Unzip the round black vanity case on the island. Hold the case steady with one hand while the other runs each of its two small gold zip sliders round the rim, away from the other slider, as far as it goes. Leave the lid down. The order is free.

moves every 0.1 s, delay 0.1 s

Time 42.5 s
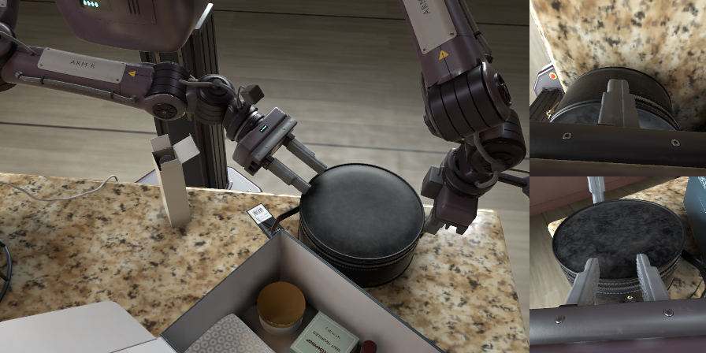C548 R518672399577533446443501418040e388634434 L561678379488599510468506405000e543586440

hold
L503508507
L503503505502502498500
R499516500 L504496504501504496500
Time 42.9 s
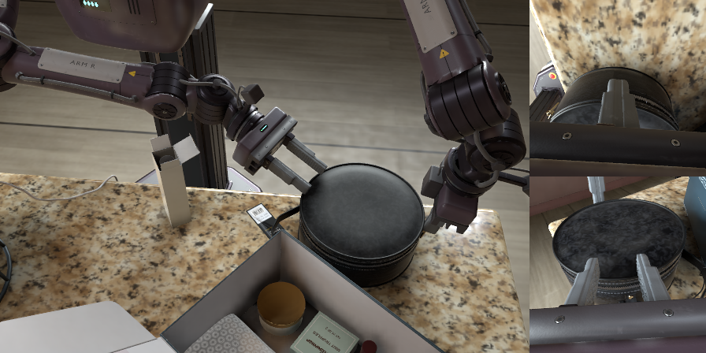C548 R518672399577533446443501418040e388634434 L561678379489599511467507406000e543586440

R500506499 L505480500499505495500
R500494499503499504540 L502463497497506496540e488476504
R497479501502498502540 L494459497496506499540e487473507
R494467506501497499540 L482464499496507501540e492480508
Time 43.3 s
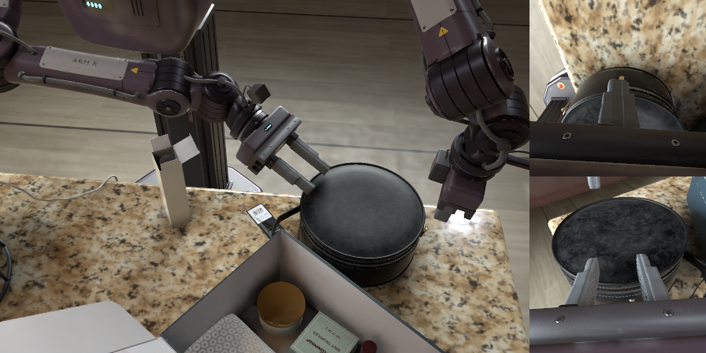C548 R519668398577536448444501417040e387632434 L562666378494600508460505409000e540577444

R490472521501495497540 L459486505499512503540
R490482534501494496540e485496498 L442508510501516505540
R493491527501496497540 L446514511501513505540
R496497513500498499540 L461509509500509504540
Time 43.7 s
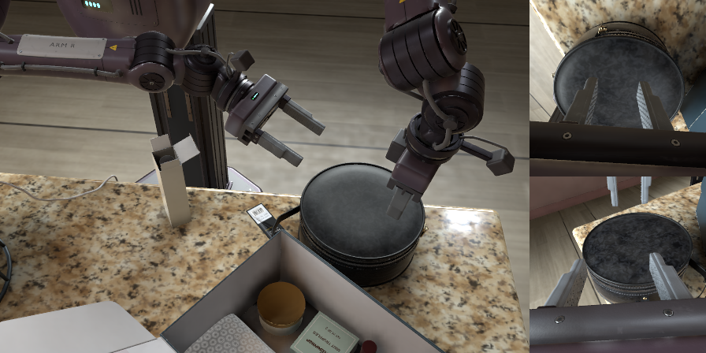C548 R515659409582533454450504414080e380630433 L542665381490599509442502418057e541575449

R499499505500499500530 L480505505500505502540
L493501502500501501538
hold
hold
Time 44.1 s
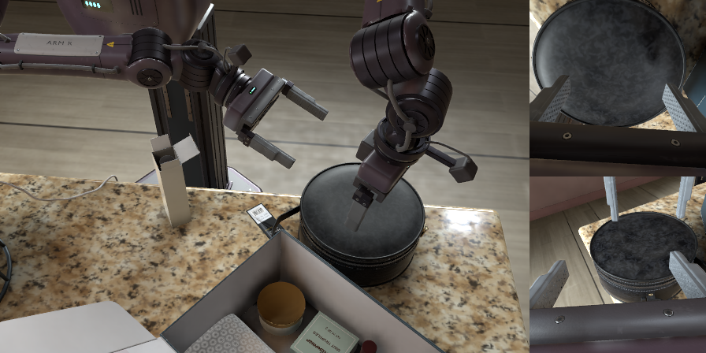C548 R515659410583534455451504413110e380630433 L536666382488599510439500421110e542575450

hold
R499500502
hold
hold
R499500501
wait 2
L500500502
R499500501
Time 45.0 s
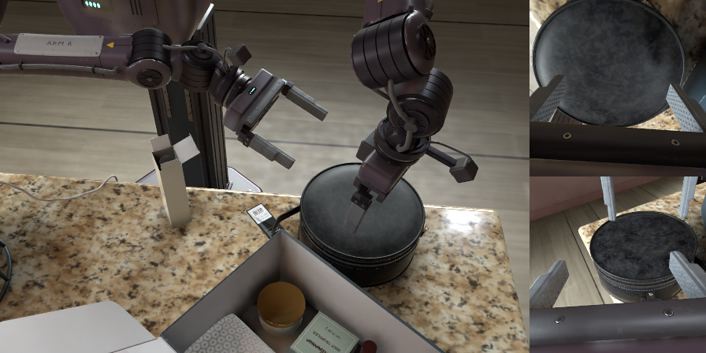C548 R515659410583533455451504413110e380630433 L537666382488599510439500421110e542575450

hold
hold
hold
L499504502499505499500
R499499502 L499510502499510499500
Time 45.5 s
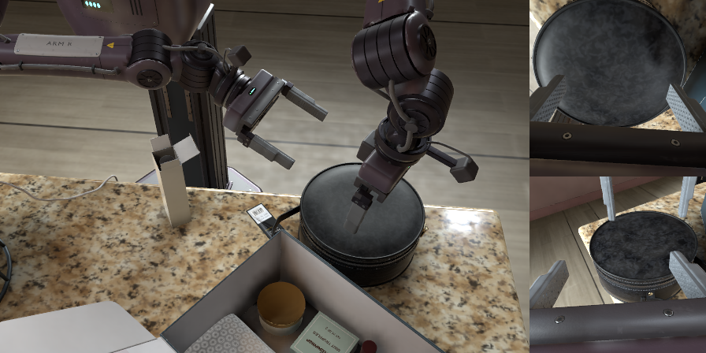C548 R515659410583534455451504413110e380630433 L537667383489599509437500423110e542575450

L499515503499513499500
R499499502 L499517502499513499500
R499500502500499499500 L500514501499508500500
L500510501499503500500
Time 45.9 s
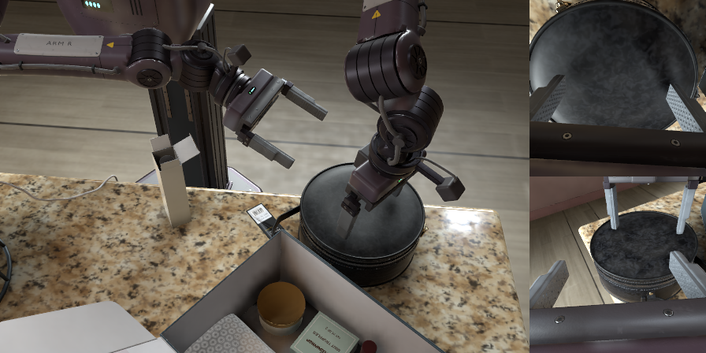C548 R515659410583533455451505413110e379630433 L537673383491599510424500435109e542577448

R499499502 L500508501
L501511501
R500500500 L501513500
L501514500
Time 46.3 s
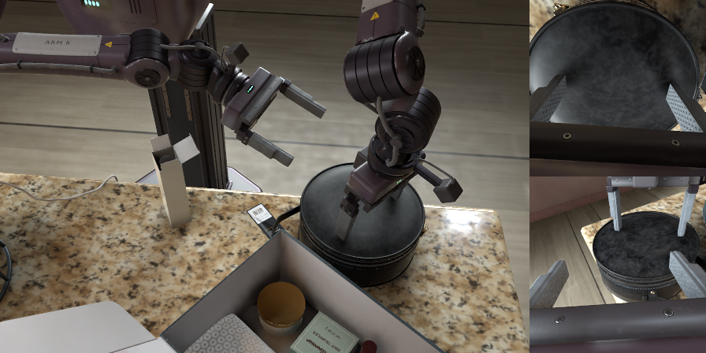C548 R514659411583533455452505413110e379630433 L537673383492599509424500435109e542577448

hold
R501501499 L502514500501501501500
R501500500 L507515497500507500500
L513515494498514499500
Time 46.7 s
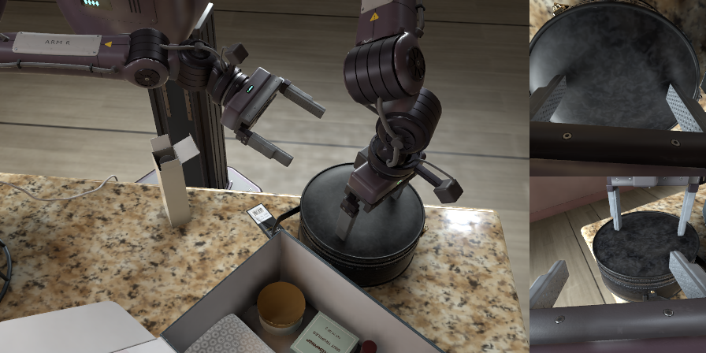C548 R514659411583533455451505413110e379631433 L537673382493599509422500438109e541577446

R501500500 L520515491496521498500
L526515487495527498500
R501500500 L528515487495529499500
L529515487495529499500
